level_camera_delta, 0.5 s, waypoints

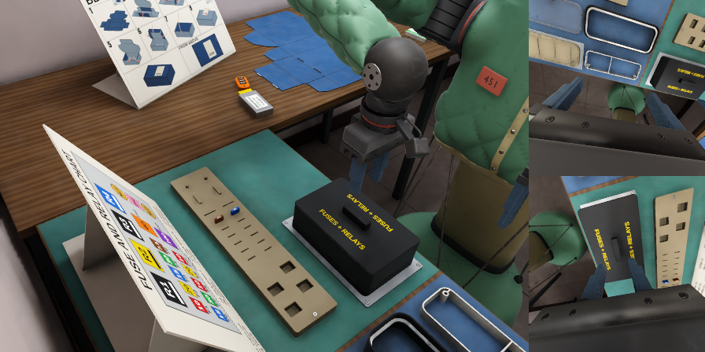R 189 512 554, 0 100 0, -80 0 -60, 40. L 355 407 329, 0 100 0, -62 0 79, 110. Camera 686, 2 68 74, 100 -3 0

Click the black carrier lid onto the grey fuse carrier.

R500478501500500500500 L500500500
